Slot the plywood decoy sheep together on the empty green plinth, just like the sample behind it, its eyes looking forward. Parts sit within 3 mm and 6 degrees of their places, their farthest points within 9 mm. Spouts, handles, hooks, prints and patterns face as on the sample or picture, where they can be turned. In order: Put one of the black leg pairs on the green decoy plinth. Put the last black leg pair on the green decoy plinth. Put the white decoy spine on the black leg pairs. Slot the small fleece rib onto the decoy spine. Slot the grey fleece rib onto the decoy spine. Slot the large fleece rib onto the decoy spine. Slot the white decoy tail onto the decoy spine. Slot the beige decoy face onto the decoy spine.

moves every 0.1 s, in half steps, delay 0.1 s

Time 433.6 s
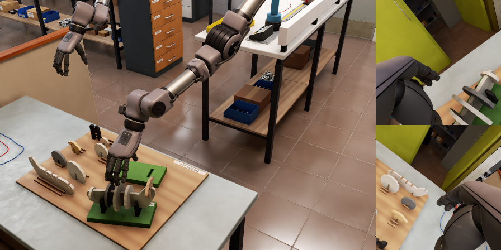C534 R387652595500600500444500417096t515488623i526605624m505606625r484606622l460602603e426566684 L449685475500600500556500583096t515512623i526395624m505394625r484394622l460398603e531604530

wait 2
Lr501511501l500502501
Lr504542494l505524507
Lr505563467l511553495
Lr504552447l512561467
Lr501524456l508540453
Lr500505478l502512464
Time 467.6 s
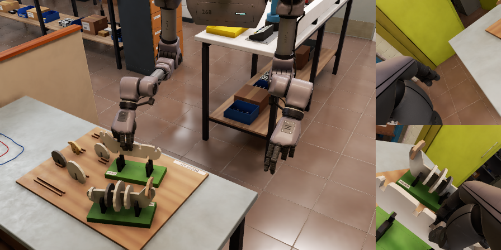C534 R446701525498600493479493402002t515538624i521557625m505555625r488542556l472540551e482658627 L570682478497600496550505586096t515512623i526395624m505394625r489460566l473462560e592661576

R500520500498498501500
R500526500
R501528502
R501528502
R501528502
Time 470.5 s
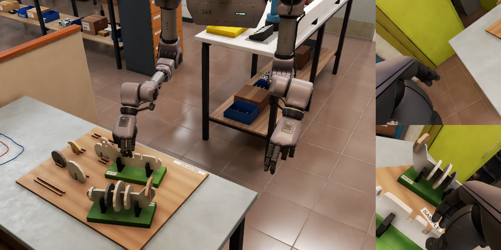C534 R446706526498600492480492402025t515527624i522567625m505566625r489540563l473537557e482658628 L570682478497600496550505586096t515512623i526395624m505394625r489460566l473462560e592661576

R485480587502514499500i500499500
R474502593502516499500
R455516587502516499500
R441522577502518499500
R421526557502520499500
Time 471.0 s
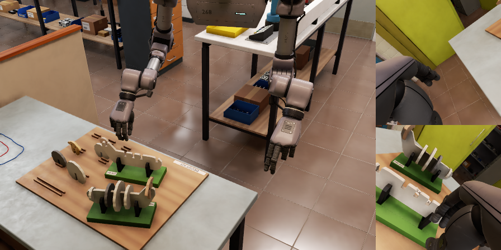C534 R439704548498600494467493406024t515527624i522566625m505566625r489540566l473538559e473648649 L570682478497600496550505586096t515512623i526395624m505394625r489460566l473462560e592661576

R409526538502520499500
R403524514500518500500
R406522498500516500500
R422516490500512500500
R445510488501508502500
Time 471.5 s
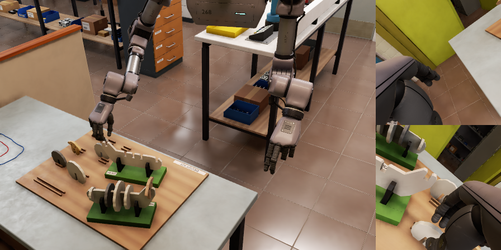C534 R414711554498600495452494413024t515527624i522566625m505566625r489540566l473538559e450638653 L570682478497600496550505586096t515512623i526395624m505394625r489460566l473462560e592661576

R470506494
hold
hold
hold
R507512491t500501500i500499500m500498500
R512524485502502499500t500505500i500496500m500495500
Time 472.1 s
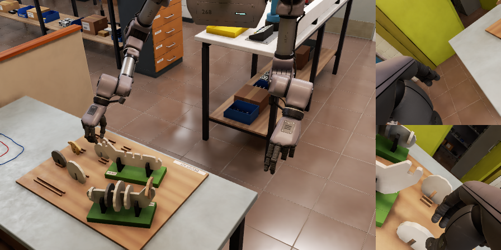C534 R409712553497600495450494414024t515527624i522566625m505566625r489540566l473538559e446638650 L570682478497600496550505586096t515512623i526395624m505394625r489460566l473462560e592661576

R510534488
R503534497t500504500i500496500m500495500
R498524501t500504500i500496500m500495500 L498500501
R500508500t500504500i500496500m500495500
Rt500504500i500495500m500495500
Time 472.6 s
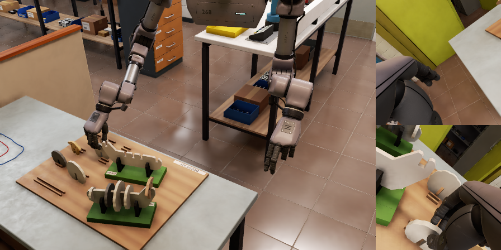C534 R410719551497600496449495414013t515532624i522561625m505560625r489540566l473538559e453644645 L570682478497600496550505586096t515512623i526395624m505394625r489460566l473462560e592661576

Rt500504500i500495500m500495500
Rt500502500i500495500m500495500
Rt500501500i500498500m500499500
Rt501515494i500494497m500493496r500500499l500500499
Rt503530487i499487494m500487492r500500497l500500497
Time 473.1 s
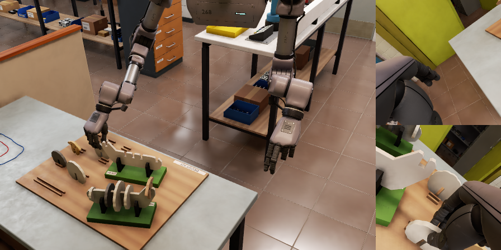C534 R411719551497600496449495414006t515534625i521556626m505555626r489540566l473538559e453645645 L570682478497600496550505586096t515512623i526395624m505394625r489460566l473462560e592661576

Rt505539479i499482491m500482489
R500500500t505536480r500500497
R500496500t505536481i498481491m500482489r500500497l500500498
R502480499500496500500l500500498
R504464500500490500500r500500497l500500498
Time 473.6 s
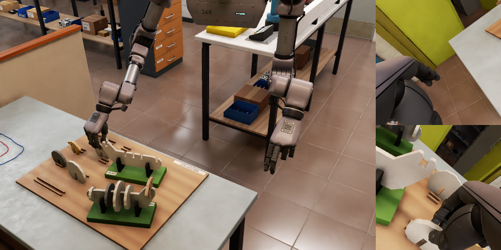C534 R411719551497600496449495414002t515538624i521556625m505554625r489540562l473538556e453644646 L570682478497600496550505586096t515512623i526395624m505394625r489460566l473462560e592661576

R513460506500480500500r500501497l500501498
R525462510500468500500
R536466510500464500500r500501497l500501498
R537470508500462500500
R536474506499462498500
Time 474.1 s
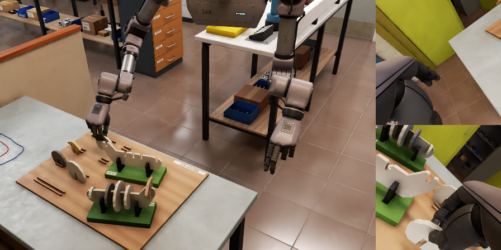C534 R416709553498600495469495405003t515538624i521556625m505554625r488541558l473539553e444635652 L570682478497600496550505586096t515512623i526395624m505394625r489460566l473462560e592661576

R536474506499462498500r500501499l500501499
R536476504500462500500
R534478500500462500500
R531478497499464498500
R528478496499464498500
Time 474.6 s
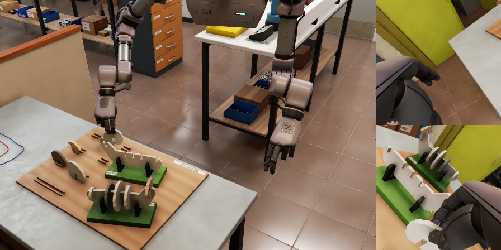C534 R426702554499600495504495400003t515538624i521556625m505554625r488542556l472540551e434625655 L570682478497600496550505586096t515512623i526395624m505394625r489460566l473462560e592661576

R528478494500462500500
R529478492500462500500
R526480488499462498500
R522480485499462498500
R521478482502462499500
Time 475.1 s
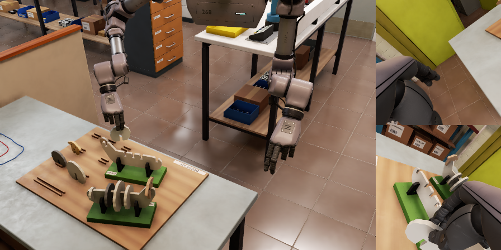C534 R434697552501600494537494407003t515538624i521556625m505554625r488542556l472540551e424617651 L570682478497600496550505586096t515512623i526395624m505394625r489460566l473462560e592661576

R520478480502462499500
R517480477499462498500
R514482474499462498500
R513482472500462500500
R512482468500462500500
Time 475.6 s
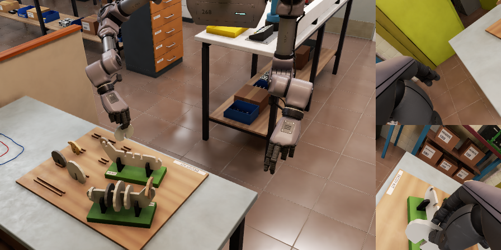C534 R438692547504600495567494426003t515538624i521556625m505554625r488542556l472540551e420619642 L570682478497600496550505586096t515512623i526395624m505394625r489460566l473462560e592661576

R509484467500462500500
R508484463499464498500
R504486460500464500500
R501488457502464499500
R499494456502464499500
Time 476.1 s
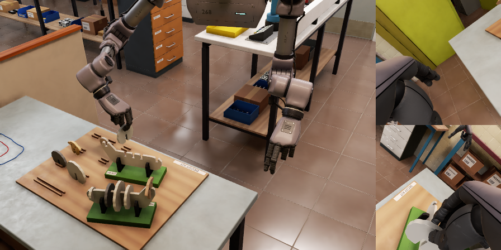C534 R441687537505600496588493454003t515538624i521556625m505554625r488542556l472540551e427635627 L570682478498600496550505586096t515512623i526395624m505394625r489460566l473462560e592661576

R499498456500464500500
R498508467500472500500
R499518479501480502500
R500516494
hold
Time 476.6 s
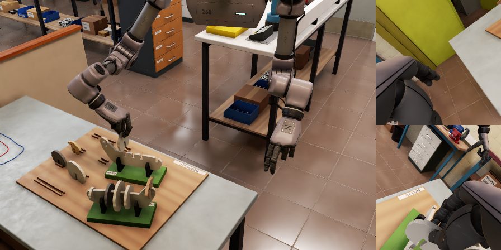C534 R441688527507600498598493480003t515538624i521556625m505554625r488542556l472540551e437647606 L570682478498600496550505586096t515512623i526395624m505394625r489460566l473462560e592661576

R498500501500500500500
hold
hold
R500508500500502500500
R500516500501502497500
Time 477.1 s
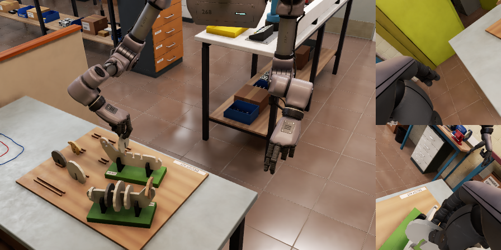C534 R441689527507600498598493482003t515538624i521556625m505554625r488542556l472540551e438647605 L570682478497600496550505586096t515512623i526395624m505394625r489460566l473462560e592661576

R501522502t506535481r500501500l500501499
R501524502
R503524501
R502524499
R500528500
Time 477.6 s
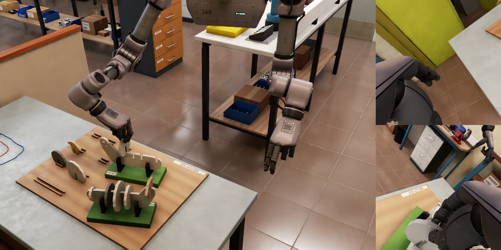C534 R441694527508600498598492481002t515538624i521556625m505554625r488543556l472541551e440648605 L570682478497600496550505586096t515512623i526395624m505394625r489460566l473462560e592661576

R501530502
R501530502
R501528502
R497520503
R491512505
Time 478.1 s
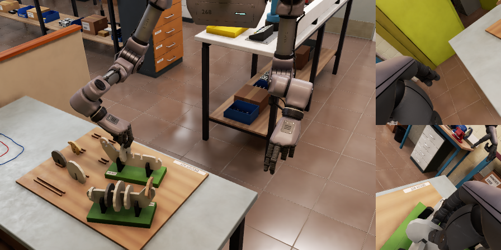C534 R441700527508600498598492481002t515538624i521556625m505554625r488543556l472541550e443650603 L570682478497600496550505586096t515512623i526395624m505394625r489460566l473462560e592661576

R491508505500502500500
R497510503
R503516501
R506524500
R507528502
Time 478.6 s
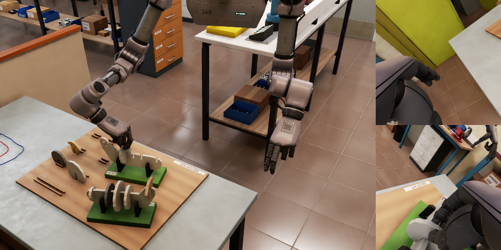C534 R440702527508600498598491480002t515538624i521556625m505554625r488543556l472541550e443650603 L570682478497600496550505586096t515512623i526395624m505394625r489460566l473462560e592661576

R505526502
R503518503
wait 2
R501504502t502519493i499490496m500491496
R500498500t500501500i500499500m500499500
Rt500499500i500501500m500501500
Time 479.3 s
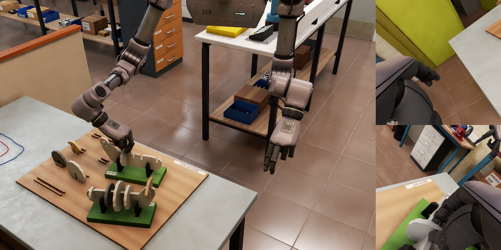C534 R441706527508600498598492480003t516538624i521556625m505554625r488543556l472541550e445651602 L570682478497600496550505586096t515512623i526395624m505394625r489460566l473462560e592661576

hold
R500500500t500500499i500501499m500501499
R500498500t500500499
R500494500t500496500i500505500m500505500
R500486500t500492500i501509500m500509500r500498504l500499504
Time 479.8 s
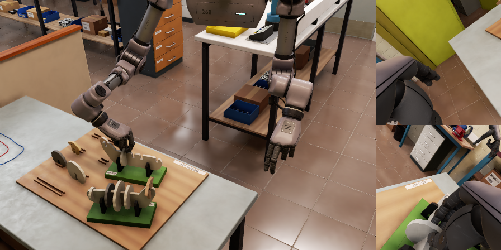C534 R441705527508600498598492480008t515535624i521558625m505557625r488543556l472541550e445651602 L570682478497600496550505586096t515512623i526395624m505394625r489460566l473462560e592661576

R500466500500504500500t500492500m500509500r500499505l501497505
R496450500500510500500t500495500i500504500m500506500r500499505l500499505
R480444503500522500500r500499505l500499504
R465446509500532500500t500500501r500499505l500499504
R454464513500538500500r500499504
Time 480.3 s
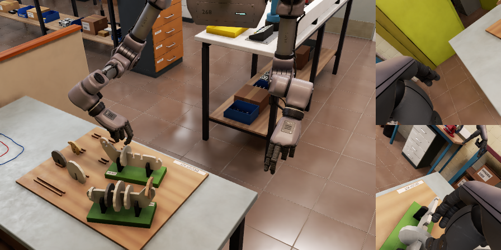C534 R437693528507600497594492466025t515527624i522566625m505566625r489541563l473538557e435645611 L570682478497600496550505586096t515512623i526395624m505394625r489460566l473462560e592661576

R447484513500540500500
R445500512500540500500r500499501l500500501
R445506512500540500500
R445512514500540500500
R445516514500540500500
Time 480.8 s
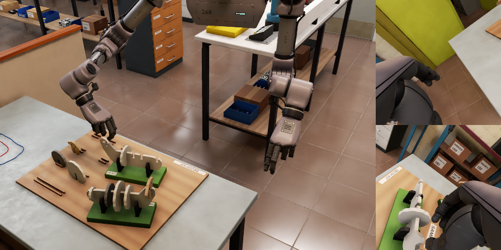C534 R424691531505600495577493436024t515527625i522566625m505566625r489540566l473538559e425635621 L570682478497600496550505586096t515512623i526395624m505394625r489460566l473462560e592661576

R445518514500538500500
R447520511500538500500
R445522512501540502500
R447520511501540502500
R447520513500540500500
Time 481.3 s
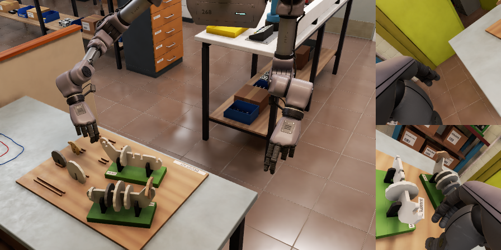C534 R409696534504600494549493413024t515527625i522566625m505566625r489540566l473538559e420627629 L570682478497600496550505586096t515512623i526395624m505394625r489460566l473462560e592661576

R445520514498540501500
R445522512501540502500
R445522512501540502500
R447520511501538502500
R447520513501538502500
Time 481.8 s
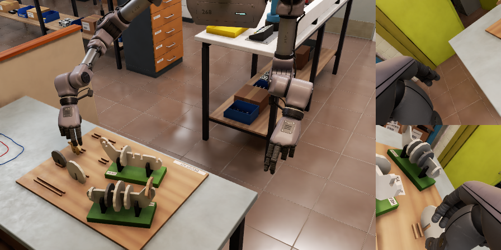C534 R394702537501600494514493401024t515527625i522566625m505566625r489540566l473538559e420626632 L570682478497600496550505586096t515512623i526395624m505394625r489460566l473462560e592661576

R447520511500540500500
R447522511500540500500
R447522511501540502500
R447520511501540502500
R448520510501538502500
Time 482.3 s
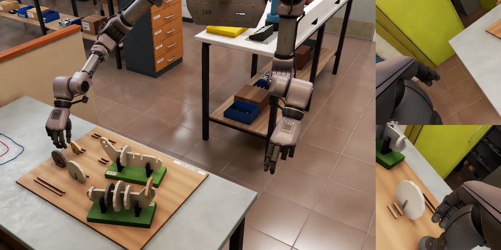C534 R379707541499600494477494403024t515527625i522566625m505566625r489540566l473538559e424630632 L570682478497600496550505586096t515512623i526395624m505394625r489460566l473462560e592661576

R447520511501538502500
R456516508500532500500
R468512505500524500500
R484508504501512502500
R496504501501504502500
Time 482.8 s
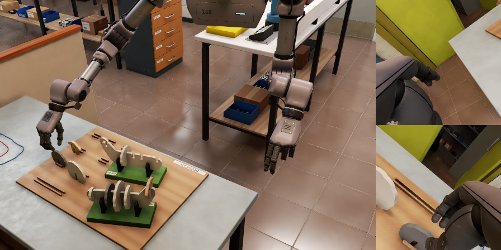C534 R368711543498600495451494413024t515527625i522566625m505566625r489540566l473538559e427635627 L570682478497600496550505586096t515512623i526395624m505394625r489460566l473462560e592661576

hold
hold
R504512492t500503499m500499500
R506524487t500506499i500497500m500496500
R507532489t500506500
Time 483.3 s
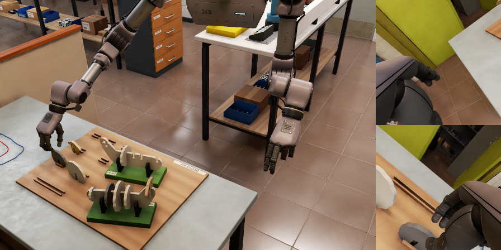C534 R368713542497600495450494413023t515528624i522566625m505566625r489540566l473538559e428637626 L570682478497600496550505586096t515512623i526395624m505394625r489460566l473462560e592661576

R502534495503500501500i500497500m500496500
R500522500t500503500i500496500m500496500
R500506500500500500500t500504500m500496500
R498500501t500504500i500496500m500496500
Rt500504500i500496500m500495500
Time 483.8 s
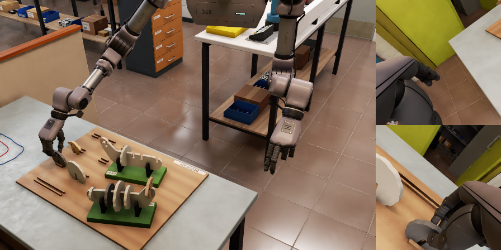C534 R369719541497600495451495413010t515535624i522561625m505559625r489540566l473538560e431641621 L570682478497600496550505586096t515512623i526395624m505394625r489460566l473462560e592661576

R500500500t500504500i500496500m500495500
Rt499500500i500496500m500501500
Rt500507497i500498499m500497498
Rt502522491i499491496m500490495r500500498l500500498
Rt505535482i499485493m500484491r500500497
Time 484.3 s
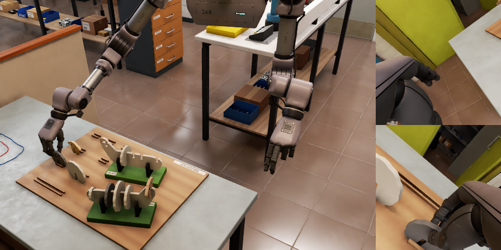C534 R369719541497600495451495413006t515537624i521558625m505557625r489540566l473538559e431641621 L570682478497600496550505586096t515512623i526395624m505394625r489460566l473462560e592661576

Rt505537480i499482492m500482490l500500497
R500484500500498500500t505535481r500500497
R501460497500494500500r500500497l500500498
R505434492500484500500l500500498
R518416479500472500500r500500497l500500498
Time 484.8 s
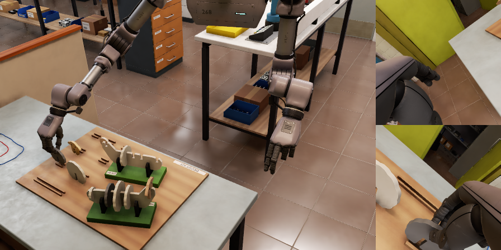C534 R369713541497600495454495412003t515539623i521558625m505556625r489540561l473538556e429639623 L570682478497600496550505586096t515512623i526395624m505394625r489460566l473462560e592661576

R535418468500464500500
R549432459499460498500r500501497l500501498
R556450454497460499500
R559460453497460499500
R561472456499460498500t506534481r500501499l500501498
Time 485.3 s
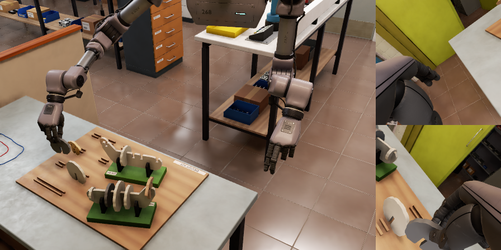C534 R380695531498600494486494401003t515539623i521558625m505556625r488541557l473538553e420628628 L570682478497600496550505586096t515512623i526395624m505394625r489460566l473462560e592661576

R562478460499460498500
R563482464499460498500
R564486466499460498500i498481492r500501499l500501499
R566488470499462498500
R565490474499462498500
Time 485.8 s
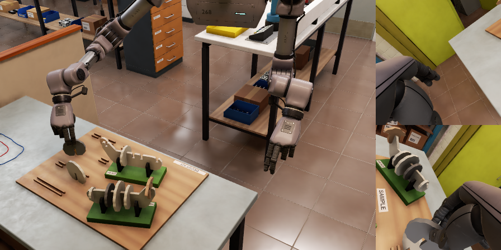C534 R397690521501600493522493403003t515540623i521558625m505556625r488542556l472540551e422631621 L570682478497600496550505586096t515512623i526395624m505394625r489460566l473462560e592661576

R567488480499460498500
R566488482499460498500
R570488487499460498500
R569490490499462498500
R571490495499460498500
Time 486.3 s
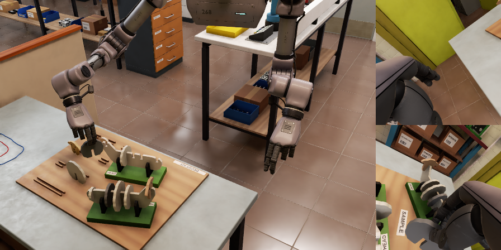C534 R416687516504600494556492417003t515539623i521558625m505556625r488543556l472540551e426637614 L570682478498600496550505586096t515512623i526395624m505394625r489460566l473462560e592661576

R570488498499460498500
R571490502500462500500
R572490505500462500500
R574492509499462498500
R575494513501460497500
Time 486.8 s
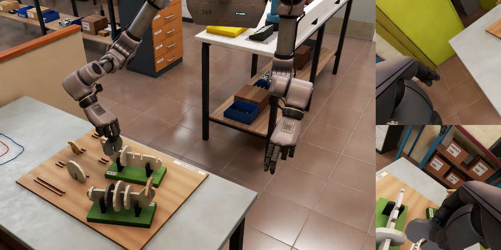C534 R435684517506600495582492443003t515539623i521558625m505556625r488543556l472540551e434644607 L570682478498600496550505586096t515512623i526395624m505394625r489460566l473462560e592661576

R576498517501460497500
R574502522499462498500
R565512521500466500500
R544526516502474499500
R526526507501484497500
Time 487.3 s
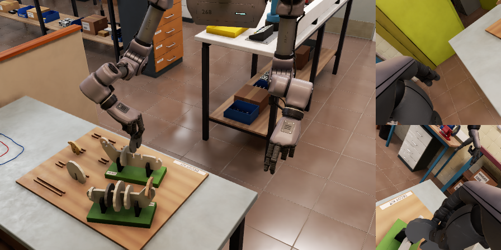C534 R455687522509600497597491475003t515539623i521558625m505556625r488543556l472540551e449653602 L570682478498600496550505586096t515512623i526395624m505394625r489460566l473462560e592661576

R510514503
hold
hold
Rt506533482i498480491
R500504500500498500500
R500514500501496497500
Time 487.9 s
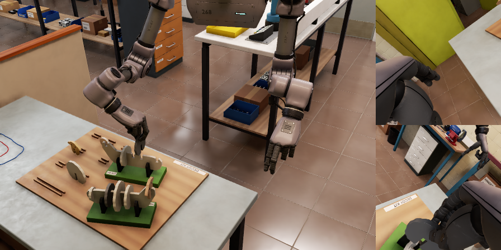C534 R456688522510600498597490478003t515539623i521558625m505556625r488543556l472540551e451654601 L570682478497600496550505586096t515512623i526395624m505394625r489460566l473462560e592661576

R500522500500496496500
R500524500
R501524502
R501524502
R500524500
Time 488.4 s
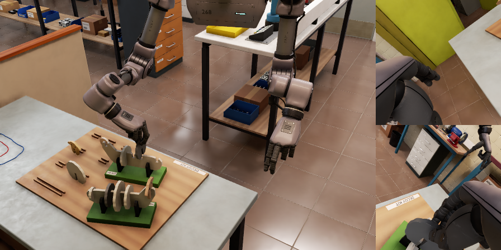C534 R456694522512599498597488480002t515539623i521558625m505556625r488543556l472540551e452654600 L570682478497600496550505586096t515512623i526395624m505394625r489460566l473462560e592661576

R501530502
R501532502
R501532502
R497526503
R493516505
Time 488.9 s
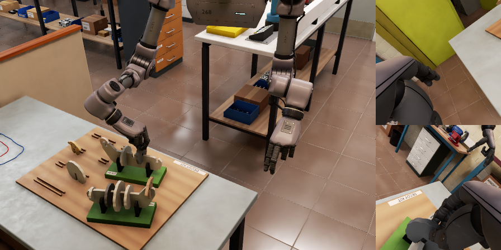C534 R456700522512599498597488480002t516539623i521558625m505556625r488543556l472540551e454655599 L570682478497600496550505586096t515512623i526395624m505394625r489460566l473462560e592661576

R491510505
hold
R499512503
R505520502
R507526502
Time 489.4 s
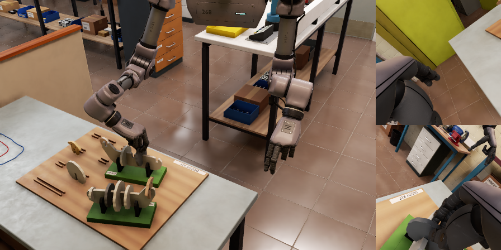C534 R455702522512599498597488480002t516539623i521558625m505556624r488543556l472540551e454655599 L570682478497600496550505586096t515512623i526395624m505394625r489460566l473462560e592661576

R504530505
R503524503
hold
R501510504
hold
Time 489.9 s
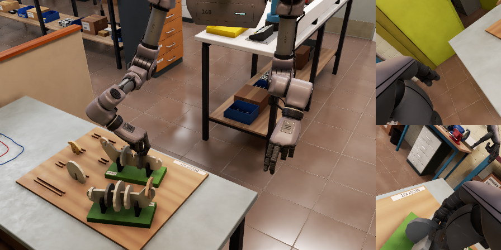C534 R456706522511599498597488481002t516539623i521558625m505556624r488543556l472540551e456656599 L570682478497600496550505586096t515512623i526395624m505394625r489460566l473462560e592661576

hold
R501504502t502518493i499489496m500491496
R500498500t500499500i500499500m500499500
R500498500500500500500i500501500m500501500
hold
Rt500501499i500501499m500501499
Rt500500499i500501500m500501500
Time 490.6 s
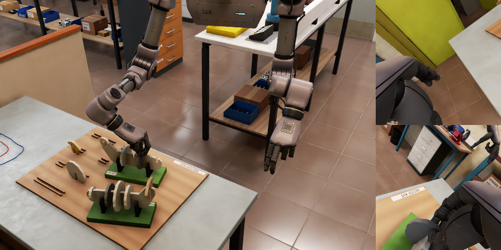C534 R456705522511599498597488481007t516537624i522560625m505558625r488543556l472540551e456656598 L570682478497600496550505586096t515512623i526395624m505394625r489460566l473462560e592661576

R499494498t500496500i500505500m500505500
R499486498t500490500i501509500m500509500r500498505l500499504
R498470501500502500500i501507500m500507500r500499505l501497505
R494460502500508500500i500503500r500499505l501498506
R480464499500520500500t499498501r500499506l500499505
R465474498501532502500i500499500
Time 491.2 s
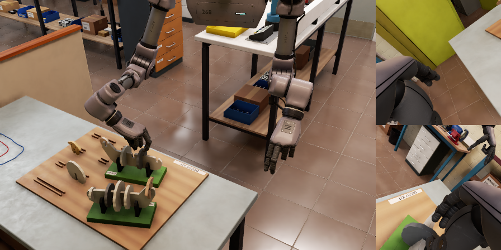C534 R455700522511599498597489478025t516527624i522568625m505566625r488541561l473538556e454655600 L570682478497600496550505586096t515512623i526395624m505394625r489460566l473462560e592661576

R457484499501538502500l500500502
R455492499500538500500l500500501
R455498499500538500500r500500501
R454500498500538500500
R455502499501538502500
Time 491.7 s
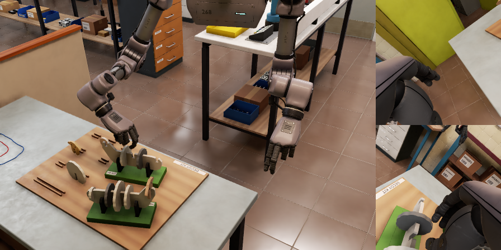C534 R444695522509599495585490448024t515527625i522567625m505566625r489540565l473538559e443650610 L570682478497600496550505586096t515512623i526395624m505394625r489460566l473462560e592661576

R455502499501538502500
R457504499499538503500
R456504497499538503500
R454504498500538500500
R455504499500538500500
